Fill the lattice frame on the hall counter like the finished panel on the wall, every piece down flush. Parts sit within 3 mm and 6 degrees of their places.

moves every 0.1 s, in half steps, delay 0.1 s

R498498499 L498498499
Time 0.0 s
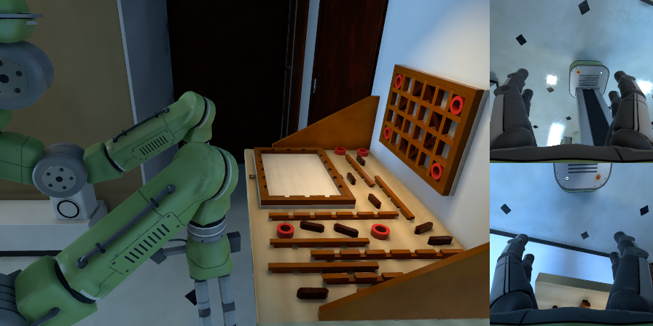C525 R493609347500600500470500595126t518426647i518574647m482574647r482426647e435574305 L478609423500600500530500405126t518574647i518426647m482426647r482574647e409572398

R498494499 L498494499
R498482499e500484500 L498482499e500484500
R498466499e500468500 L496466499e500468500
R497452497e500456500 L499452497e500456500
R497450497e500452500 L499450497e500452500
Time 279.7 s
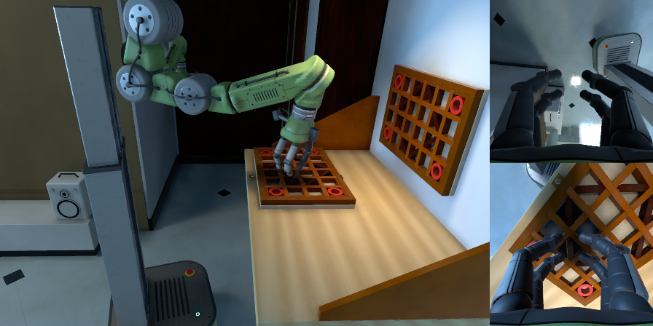C525 R537590444487598512568500573023t519481647i518520646m482519647r482481647e473545458 L425593637500600500512500401030t518523647i518477647m482477647r482523647e418556565

R498522501500502500500t500501500i500499500m500499500r500502500
R498516501t500499501i500501501r500498501
R497512499
R497510499
R497506499r500499500
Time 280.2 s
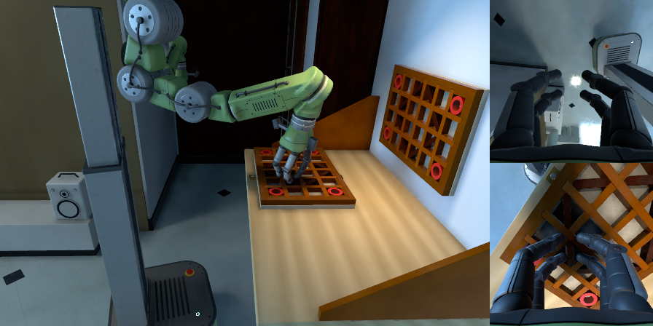C525 R537596444487598512569500572017t519483647i518517646m482516646r482484647e473550458 L425593637500600500512500401030t518523647i518477647m482477647r482523647e418556565

R497502499
Rm500502501
hold
hold
Rt500503500i500498501m500499501r500503500
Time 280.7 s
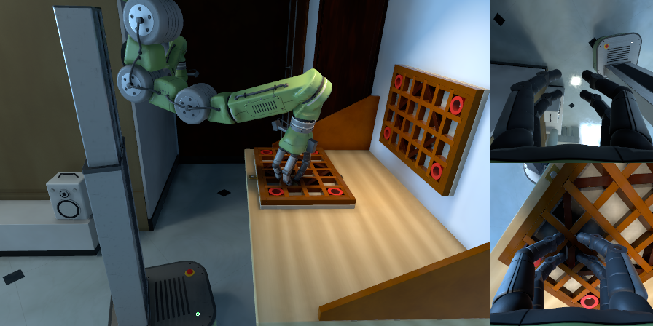C525 R537597444487598512569500572018t519483647i518517646m482516646r482483647e473551458 L425593637500600500512500401030t518523647i518477647m482477647r482523647e418556565

Rt500505500i500496500m500496500r500505500
Rt500505500i500495500r500505500
Rt500505500i500494500m500495500r500505500
R498500501t500505500i500495500m500495500r500500499
Rt500501500i500495500m500501500r500500499
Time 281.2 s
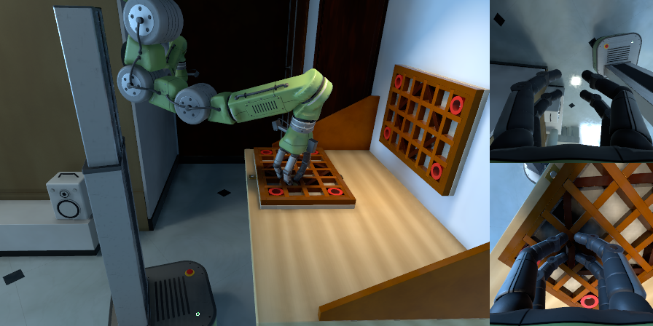C525 R537597444487598512569500572007t519488647i518512647m482513647r482486647e473551458 L425593637500600500512500401030t518523647i518477647m482477647r482523647e418556565

Ri500494499m500500499
Ri500495500
Rt500505498i500496498m500493498r500505498
Rt500507498i500496498m500491498r500508498
Rm500492498
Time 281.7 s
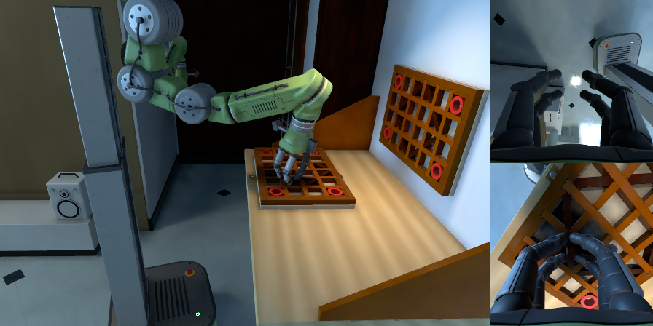C525 R537597444487598512569501572000t519489647i518505646m482512646r482486646e473551458 L425593637500600500512500401030t518523647i518477647m482477647r482523647e418556565

Rr500507498
Rt500502499i500499499m500495498r500505498
hold
hold
R497496499
R497494499
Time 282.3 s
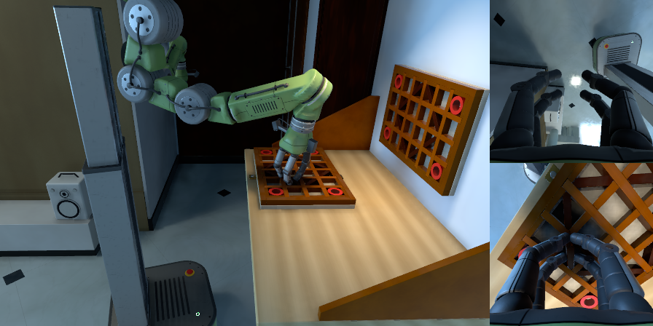C525 R537597444487598512569501572000t519492646i518506645m482511646r482486647e473551458 L425593637500600500512500401030t518523647i518477647m482477647r482523647e418556565

R497490499
R498486501
R500480500
R497480499
R497478499
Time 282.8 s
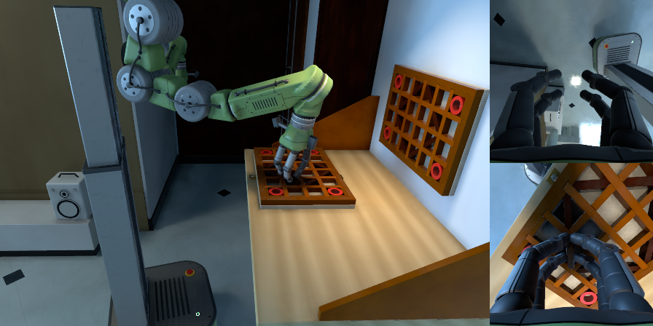C525 R537594444487598512569501572000t519492646i518506645m482510646r482486647e473548458 L425593637500600500512500401030t518523647i518477647m482477647r482523647e418556565

R497482499
R498488501
R498496501
hold
hold
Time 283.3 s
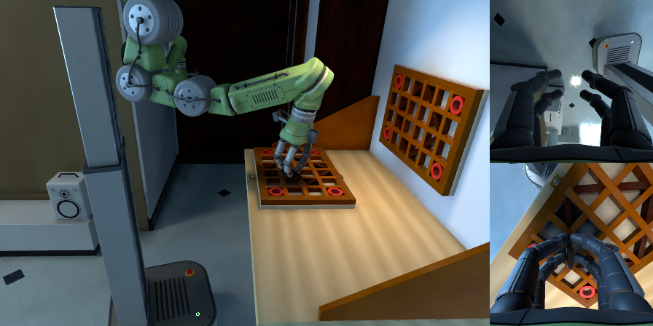C525 R537591444487598512569501572000t519492646i518506645m482510646r482486647e473545458 L425593637500600500512500401030t518523647i518477647m482477647r482523647e418556565

R499492471
R500488439
R501492416
R501498401
R501498395
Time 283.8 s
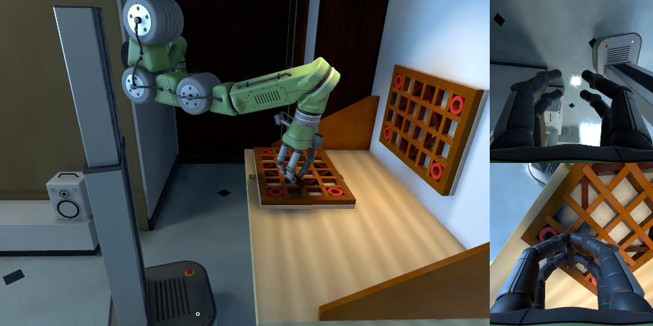C525 R537589433487598512569500572000t519492646i518506645m482510646r482486647e476543454 L425593638500600500512500401030t518523647i518477647m482477647r482523647e418556565

R501500395
R501504395
R500512404
R500528431499500498500
R499542463
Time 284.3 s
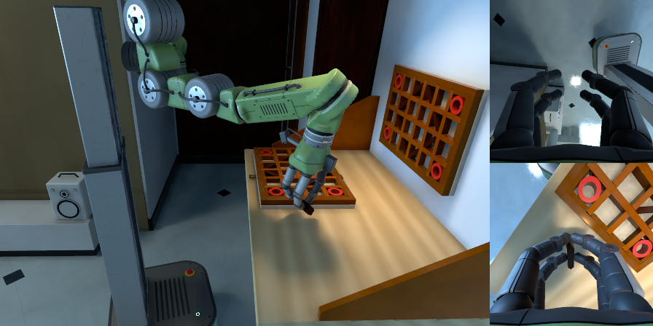C525 R538592403486598513569500572000t519492646i518506645m482510646r482486647e484541440 L425593637500600500512500401030t518523647i518477647m482477647r482523647e418556565

R498534488
R498518501
R497510503
R497508503
R496508501
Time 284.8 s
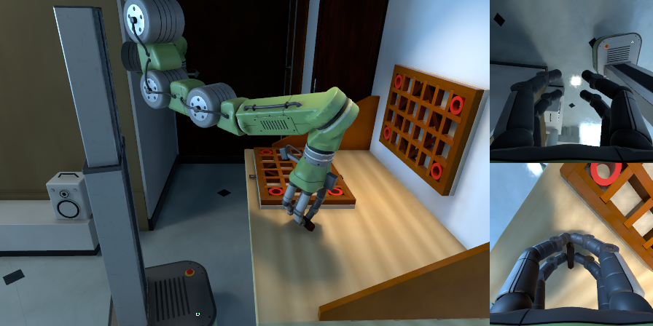C525 R539599400487598513569500572000t519492646i518506645m482510646r482486647e485546438 L425593637500600500512500401030t518523647i518477647m482477647r482523647e418556565

R498510501
R498508501
R498508501
R496510501
R496508501
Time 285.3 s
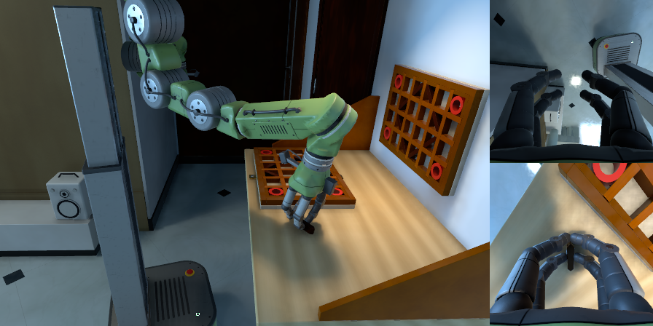C525 R539602400487598513569500572000t519492646i518506645m482510646r482486647e485548438 L425593637500600500512500401030t518523647i518477647m482477647r482523647e418556565

hold
R498500501
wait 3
Rt500500499i500501500m500498499r500503499
Rt500492500i500509501m500505500r500497500
Rt500484500i500518501m500513500r500490500
Rt500483501i500519501m500514500r500488500
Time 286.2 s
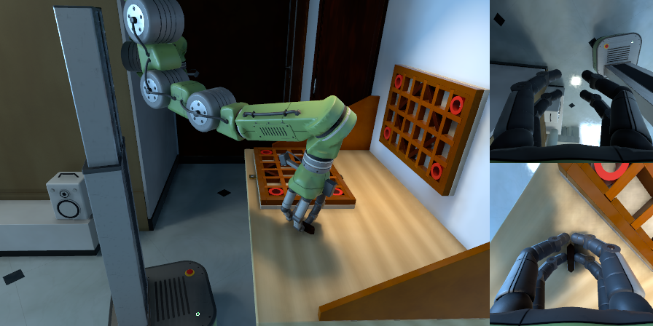C525 R539602400487598513569500572005t519488646i518510646m482513646r482485646e485549438 L425593637500600500512500401030t518523647i518477647m482477647r482523647e418556565

Rm500512500
Rm500506500r500492500
Ri500502500
hold
Rr500500501
Rr500501500
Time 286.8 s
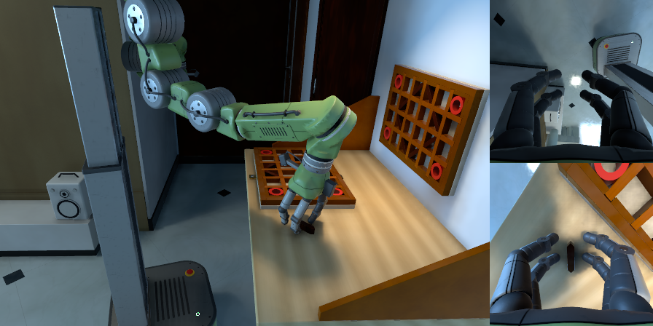C525 R539602400487598513569500572036t519474647i518526646m482526646r482472646e485549438 L425593637500600500512500401030t518523647i518477647m482477647r482523647e418556565

Rr500502500
Rr500502500
Rt500501500r500501500
R501498497494500495500t500505500i500495500m500496500r500505500
R506498492488500487500
R509498489484500482500t500505500i500495500m500496500r500505500
R511498488481500481500t500504500i500496500m500496500r500504500
R508498491485500486500t500504499i500495499m500495499r500505499
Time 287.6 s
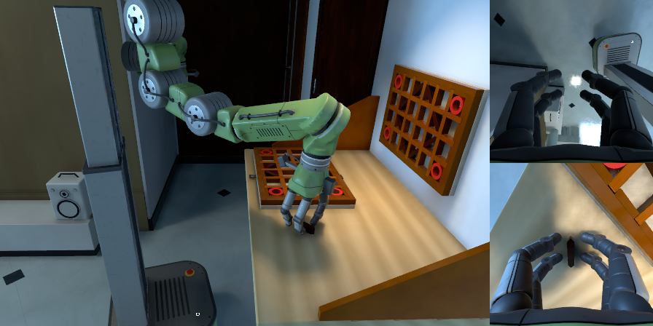C525 R540602398495600505569500572027t519479647i518522646m482522646r482478646e482553440 L425593637500600500512500401030t518523647i518477647m482477647r482523647e418556565

Rt500501500i500498500m500498500r500502500
R498498501t500502499i500497499m500498499r500503499
Rt500499501i500501501m500500501r500500501
hold
hold
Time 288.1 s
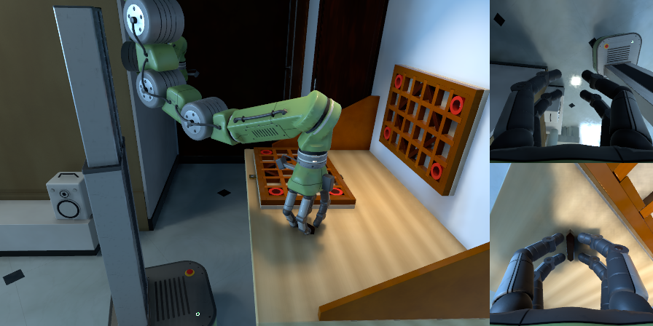C525 R542602397501600499569500572021t519482646i518518646m482519646r482482646e480556442 L425593637500600500512500401030t518523647i518477647m482477647r482523647e418556565

Rt500501500i500499500
Rt500506500i500494500m500495500r500505500
Rr500506500
Rt500506500i500494500m500494500
Rt500506500i500494500m500494500r500506500
Rt500506500i500494500m500495500r500506500
Rt500501499i500499499m500499499r500503499
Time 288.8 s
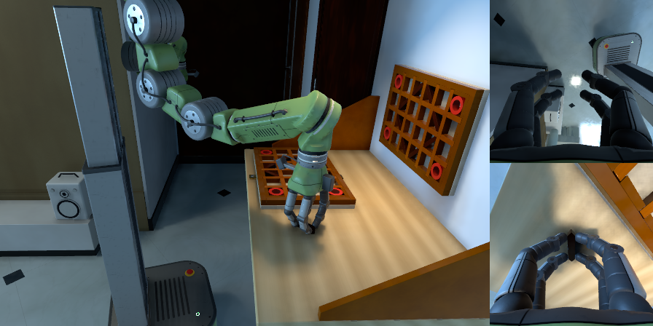C525 R542602397501600499569500572009t519488648i518513648m482513647r482487647e480556442 L425593637500600500512500401030t518523647i518477647m482477647r482523647e418556565

Rt500505497i500493496m500494497r500506497
Rt500508496i500488494m500489495r500510495
Rt500511495i500484493m500485494r500513494
Ri500485494
R498486501
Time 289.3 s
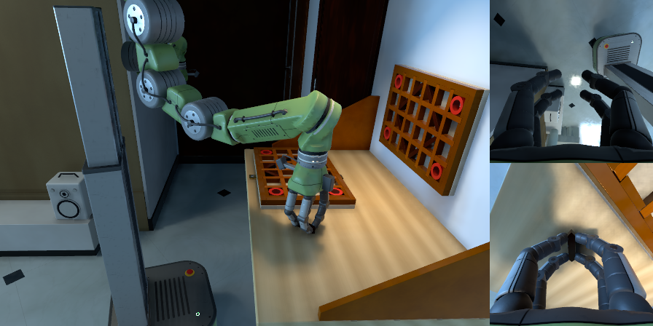C525 R542602397501600499569500572007t519489647i518512646m482512646r482489646e480556442 L425593637500600500512500401030t518523647i518477647m482477647r482523647e418556565

R498466501
R498456513
R495460533500498500500
R495472558
R494484581
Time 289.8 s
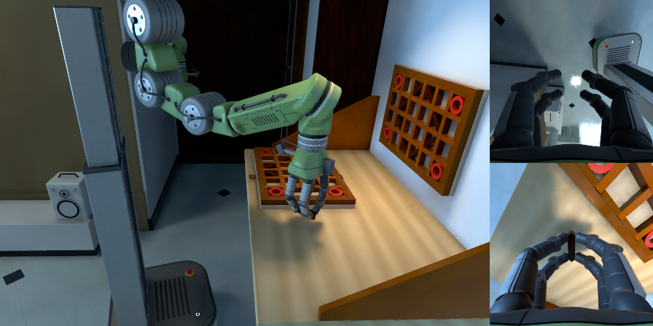C525 R542594402501600499569500573007t519489647i518512646m482512646r482489646e480553443 L425593637500600500512500401030t518523647i518477647m482477647r482523647e418556565

R494494596500498500500
R493498600
R493498599500498500500e467498544 Le500502500
R494500596e470498539
R496502587e476502530 Le500502500
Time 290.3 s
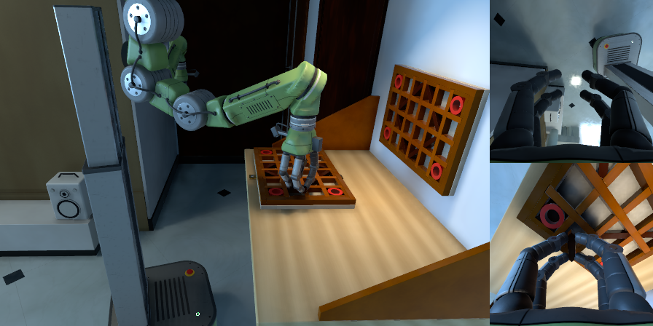C525 R541592427502600497568501574007t519489647i518512646m482512646r482489646e473554455 L425593637500600500512500401030t518523647i518477647m482477647r482523647e418557565

R496504575502498499500
R496504547
R497506518
R499504503
hold
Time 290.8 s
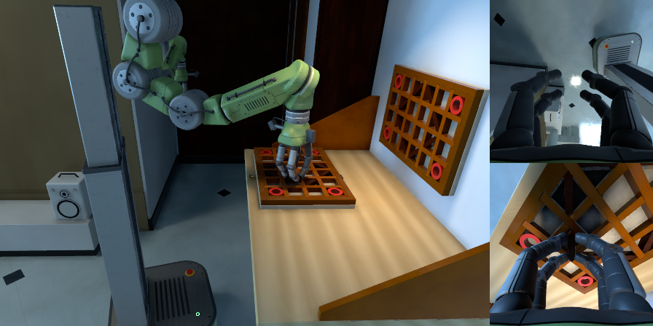C525 R540594441502600498567500574007t519489647i518512646m482512646r482489646e468556461 L425593638500600500512500401030t518523647i518477647m482477647r482523647e418557565

R497500499
hold
hold
hold
R497502499
R497506497
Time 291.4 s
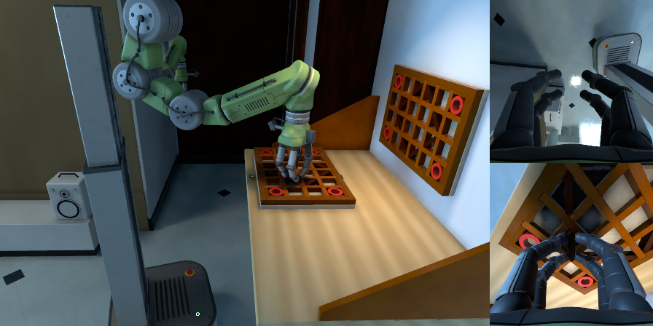C525 R540594441502600498567500574007t519489647i518512646m482512646r482489646e468556461 L425593637500600500512500401030t518523647i518477647m482477647r482523647e418557565

R497508497
R497506499
R497506499
hold
hold
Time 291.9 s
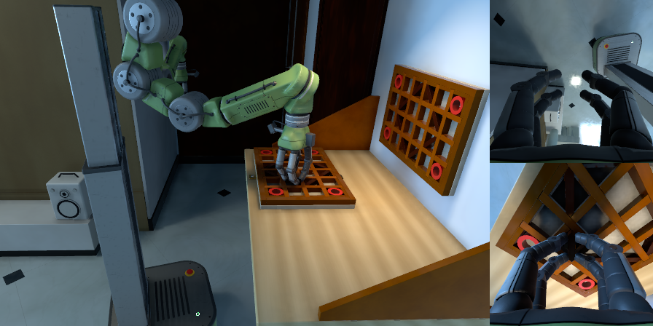C525 R540596441502600498567500574007t519489646i518512646m482512646r482489646e468557461 L425593637500600500512500401030t518523647i518477647m482477647r482523647e418557565

hold
R498500501
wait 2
Rt500505498i500493497m500493497r500507497
Rt500499500i500499500m500499500r500501500
Ri500501500m500501500r500499500
Rt500499500i500502500m500502500r500499500
Rt500498500i500502500m500502500r500498500
Rt500497500i500503500m500503500r500497500
R497498499t500491500i500508500m500508500r500492500
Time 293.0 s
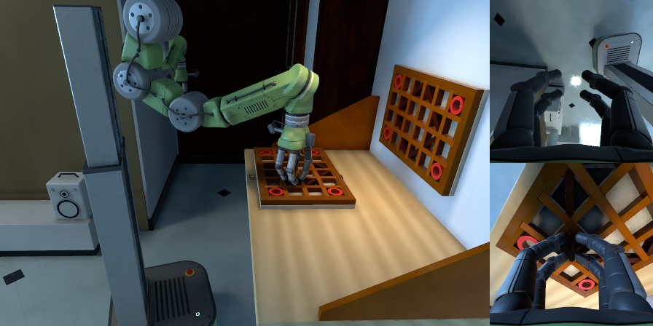C525 R540596441502600498567500574011t519487647i518514647m482514647r482486647e468557461 L425593637500600500512500401030t518523647i518477647m482477647r482523647e418557565

Rt500488500i500511500m500511500r500488500
hold
Rm500506500
hold
hold
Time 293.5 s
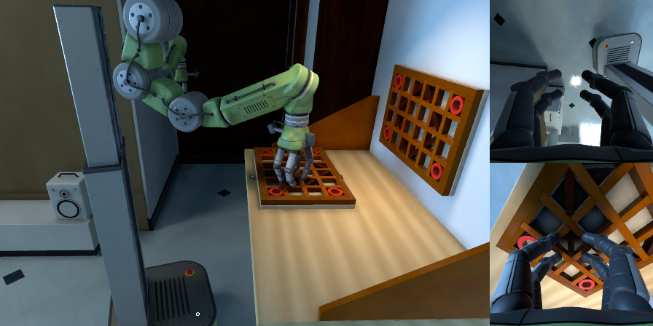C525 R540596441502600498567500574035t519474647i518525647m482525647r482474647e468557461 L425593637500600500512500401030t518523647i518477647m482477647r482523647e418557565

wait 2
R496484480500504500500t500495500i500505500m500505500r500495500
R492470461500510500500t500493500i500507500m500507500r500493500
R489462443500516500500
R486462429500520500500
R486470421500522500500
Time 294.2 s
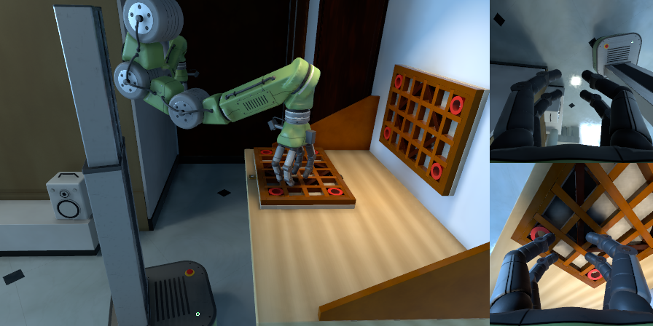C525 R538591433502600498572500569047t519468647i518531647m482531647r482468647e469554459 L425593637500600500512500401030t518523647i518477647m482477647r482523647e418557565

R487482416500522500500
R486492414501522502500
R485496417501524502500
R486498427500520500500
R488498441498516501500
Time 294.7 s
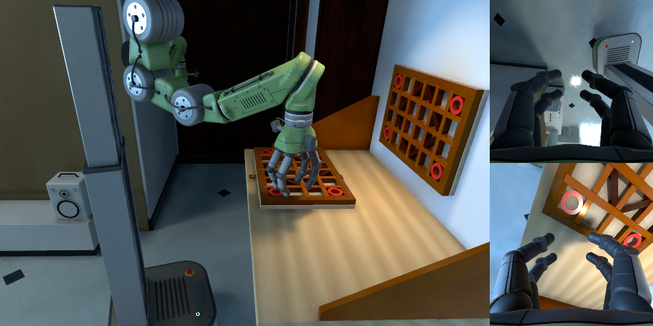C525 R535587413501600499584500555049t519467647i518533647m482533647r482467647e473549450 L425593637500600500512500401030t518523647i518477647m482477647r482523647e418557565

R492500469498510501500
R497498490
hold
hold
hold
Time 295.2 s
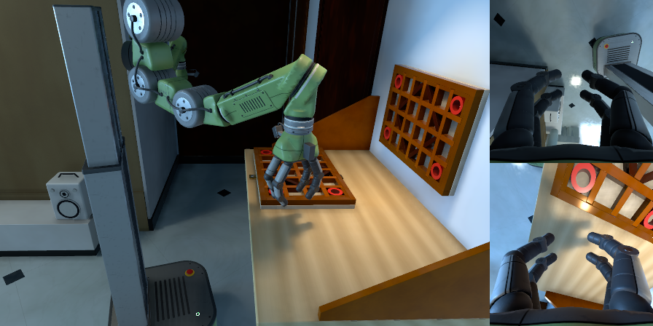C525 R534586403500600499589500546050t519467647i518533647m482533647r482467647e475549446 L425593637500600500512500401030t518523647i518477647m482477647r482523647e418557565

hold
hold
hold
hold
hold
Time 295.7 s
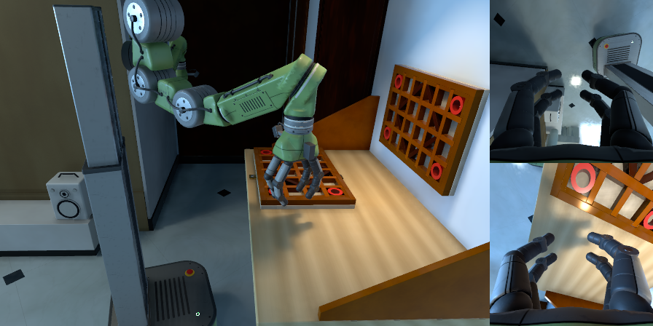C525 R534586403500600499589501546050t519467647i518533647m482533647r482467647e475549446 L425593637500600500512500401030t518523647i518477647m482477647r482523647e418557565

hold
hold
hold
hold
hold
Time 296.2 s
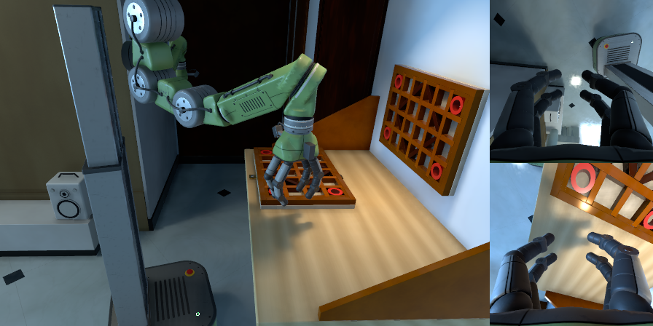C525 R534586403500600499589501546050t519467647i518533647m482533647r482467647e475549446 L425593637500600500512500401030t518523647i518477647m482477647r482523647e418557565

done
